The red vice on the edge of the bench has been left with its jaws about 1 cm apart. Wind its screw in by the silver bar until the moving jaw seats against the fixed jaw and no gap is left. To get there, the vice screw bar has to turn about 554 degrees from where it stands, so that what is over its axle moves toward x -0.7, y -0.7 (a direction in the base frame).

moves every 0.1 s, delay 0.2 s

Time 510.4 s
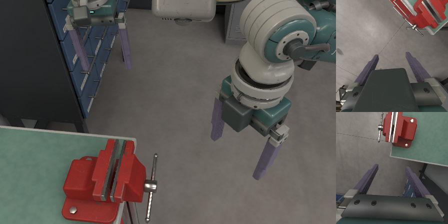C549 R469607377507599492400507504080e450559434 L528601320500600500437500578080e576561340

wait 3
Le499504499
L498502499498502501460
L493508496494506502460
L488514492490510504460
L485518492488512504500
L485518493488512505500
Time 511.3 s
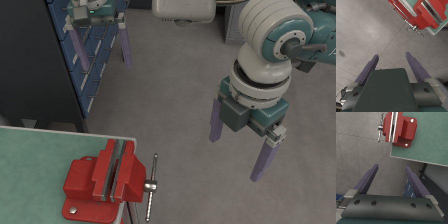C549 R469607377507599492400507504080e451559434 L525604318497600492444505583080e577563341

L484519494488513505500
L484521495488513505500
L483522497489512505460
L483523500489512505460
L483524502488513505460
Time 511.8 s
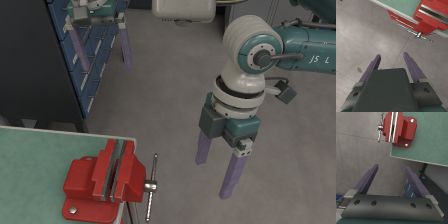C549 R469607377507599492400507504080e451559434 L518614315485595473462519590058e581565342

L484525505489513505460
L485525509489513505463
L486525513489513505500
L488524517490513506500
L489523519490513506500
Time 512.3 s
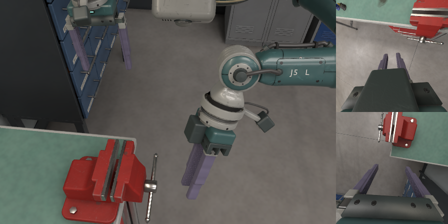C549 R469607377507599492400507504080e451559434 L508630319467585458484538591010e582569343

L490522522489513505500
L491520524489514506500
L493517524490514506500
L495515524490513506500
L495513525490513506500
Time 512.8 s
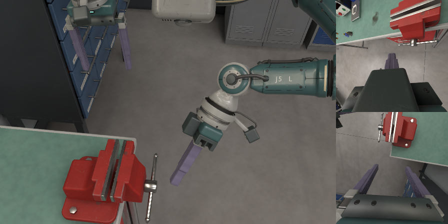C549 R469607377507599492400507504080e451559434 L503641331448572454501554584000e583575345

L495511525490513507500
L495510524490514507500e504515508
L496508524490514507500
L497507523490513508500
L495506522491513508500
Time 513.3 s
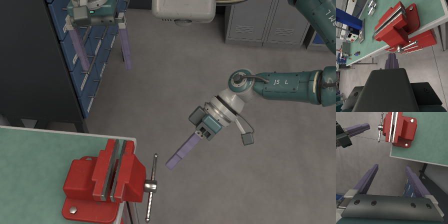C549 R469607377507599492400507504080e450559434 L501648345429556458513570571000e584583348

L494505522491513508500
L495504519492512508500
L497502512
hold
hold
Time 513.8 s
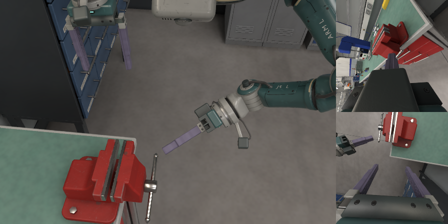C549 R469607377507599492400507504080e450559434 L499650355415540467516580557000e584589351

hold
hold
L492504497
L484509494
L480511493
L481512494
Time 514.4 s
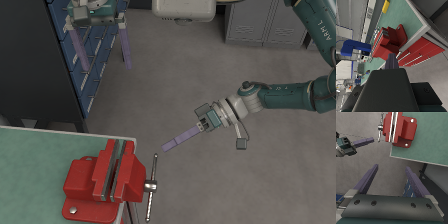C549 R469607377507599492400507504080e450559434 L495652354415540467516580557000e582592351

L487514498
L494517503
L497525507500501500500
L498533507
L498541498e482520512
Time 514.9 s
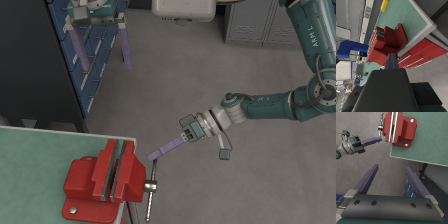C549 R469607377507599492400507504080e450559434 L489659353414540467516581557000e576599354

L499544486e478518511
L499536474
L499526467
L500515462
L502504459
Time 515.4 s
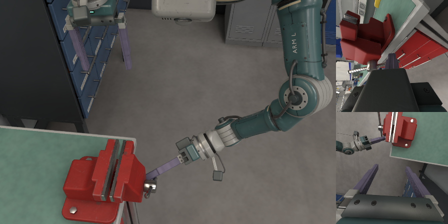C549 R469607377507599492400507504080e450559434 L487678347414539468516581557000e565608359

L505492457
L507481456
L510470459
L510462469
L505454483499498501500
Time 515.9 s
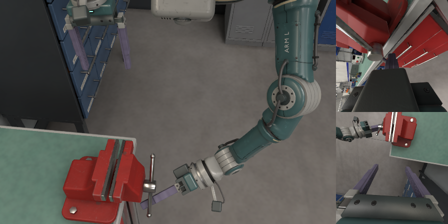C549 R469607378507599492400507504080e450559434 L487676328414541469517580557000e564601353

L502450496
L500453512
L499459524
L498469534
L497480542e504495499
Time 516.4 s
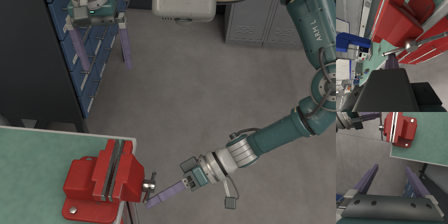C549 R469607377507599492400508504080e450559434 L490655327415541467517580558000e578587347

L495495548
L493510550
L492526546
L492537535
L493545519
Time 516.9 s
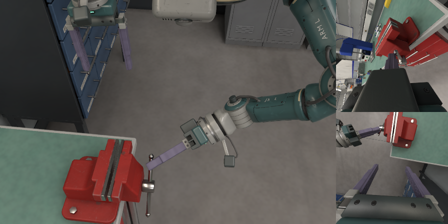C549 R470607377507599492400507504080e451559434 L489655350415540466516581556000e576594350

L496550503
L498546487
L499537474e479512508
L499526466
L500515463
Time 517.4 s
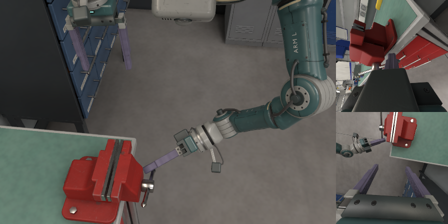C549 R469607377507599492400507504080e450559434 L486676350414539467515581557000e565607358

L503503459
L505493456
L508484459
L510479464
L507479475
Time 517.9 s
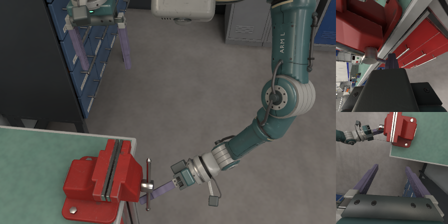C549 R469607378507599492400507504080e450559434 L485678330414540469516580557000e561604355

L503481485
L501485490
L500488493
L500490496
L500492498
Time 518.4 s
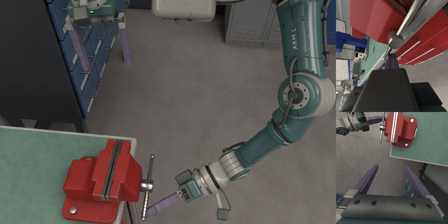C549 R469607377507599492400507504080e450559434 L487670323414540468516580557000e565598350

L499494499
hold
hold
L505498501
L512499503499500501540
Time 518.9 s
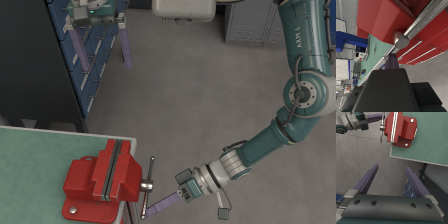C549 R469607377507599492400507504080e450559434 L487669323415541468517580558000e566597349

L522495507499500501540
L530492512500500500540
L532489513500500500540
L532487513500501500540
L529488511500501500540
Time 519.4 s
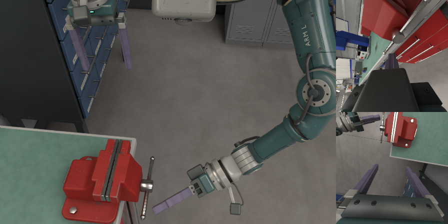C549 R469607377507599492400507504080e450559434 L499665327415540467516581557005e575592349

L524489509500500500540
L516492507500500501540
L509496504500500501540
L504498502500500500539
hold
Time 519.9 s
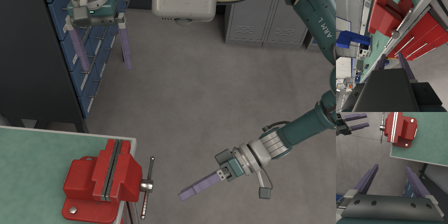C549 R469607377507599492400507504080e450559434 L510661331414540467516581557045e583585349

hold
hold
hold
hold
hold
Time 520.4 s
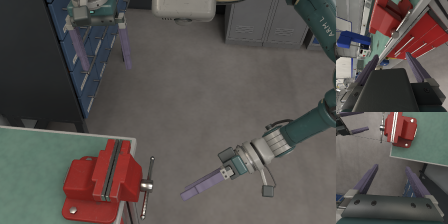C549 R469607377507599492400507504080e450559434 L510660331415540467516581557080e584585349

hold
hold
hold
hold
hold
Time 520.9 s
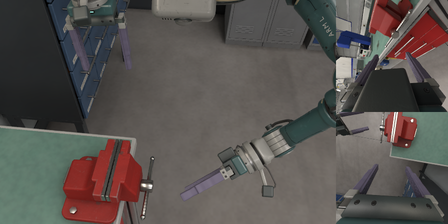C549 R469607377507599492400507504080e450559434 L510660331415540467516581557080e584585349

hold
hold
hold
hold
hold
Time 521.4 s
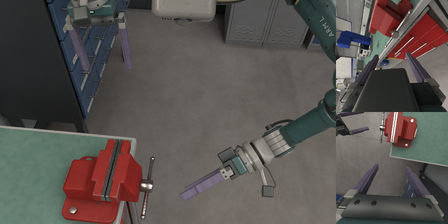C549 R469607377507599492400507504080e450559434 L510660331415540467516581557080e584585349

done
